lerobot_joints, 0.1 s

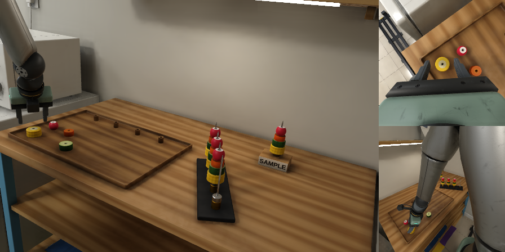R joints 10 18 10 139 73 23 52, 428 91 67, 26 42 -87, 85 -52 0, 60. Torso joints 534. Base. Camera -179 -795 454, 82 44 -36, 49 -86 8
{"j1.pos": 10.0, "j2.pos": 17.9, "j3.pos": 10.2, "j4.pos": 138.9, "j5.pos": 73.0, "j6.pos": 23.2, "j7.pos": 52.3, "grip.pos": 55, "t1.pos": 534.2, "forward.pos": 0.0, "left.pos": 0.0, "turn_left.pos": 0.0}

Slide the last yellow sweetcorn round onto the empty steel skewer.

{"j1.pos": 11.6, "j2.pos": 21.1, "j3.pos": 11.9, "j4.pos": 139.2, "j5.pos": 80.0, "j6.pos": 21.4, "j7.pos": 44.2, "grip.pos": 55, "t1.pos": 534.2, "forward.pos": 0.0, "left.pos": -0.2, "turn_left.pos": 0.0}
